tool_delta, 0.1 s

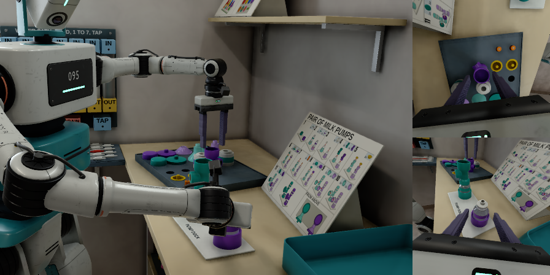R 63 442 953, 16 50 85, 98 0 -18, 74. L 35 396 1475, 0 100 0, -85 0 -52, 66. Base. Camera 529, 1 25 97, 100 -3 0

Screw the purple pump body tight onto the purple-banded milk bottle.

R499500527500500500500 L500500520500500500500
